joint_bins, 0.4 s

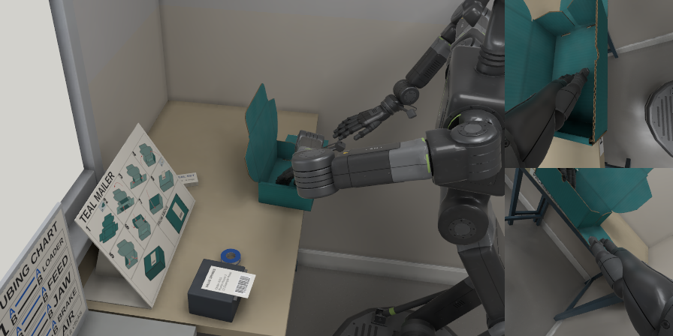R joints 35 95 -94 112 70 11 -5, 266 -407 842, 14 8 -99, 86 48 16, 30, tips 55 104 74, 27 144 96, 4 153 102, -18 144 98, -40 122 85. L joints 74 11 -107 87 65 -54 30, 394 -43 844, -18 28 -94, -54 77 33, 29, tips 55 -104 74, 27 -141 100, 4 -155 100, -18 -145 97, -40 -123 85. Torso joints 385. Base. Camera 172 1255 1901, 23 -78 -59, -96 -29 1

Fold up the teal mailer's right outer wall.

126 126 126 125 129 134 126 79 129 127 129 128 128 128 128 128 128 128 128 128 128 128 128 128 128 128 128 128 128 128 37 128 128 128 128 128 128 129 128 128 128 128 128 128 128 128 128 128 128 128
